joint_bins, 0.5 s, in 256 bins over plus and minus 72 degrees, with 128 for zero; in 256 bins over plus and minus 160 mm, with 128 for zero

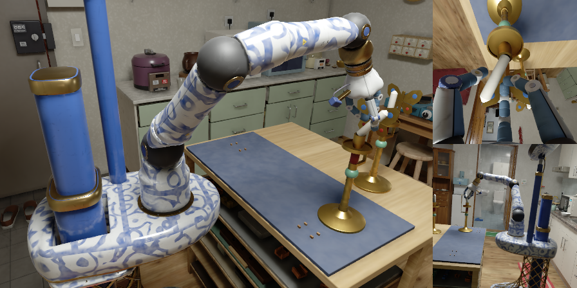R joints 78 42 92 87 -44 65 -54, 583 -151 1123, 48 6 -87, 33 91 25, 21, tips 0 -42 147, 6 2 145, -7 3 146. Torso joints 483. Base. Camera -70 -757 1410, 31 85 -43, 94 -34 2

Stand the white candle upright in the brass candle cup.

127 129 127 127 127 128 127 24 128 137 128 128 128 128 128 128 128 128 128 128 128
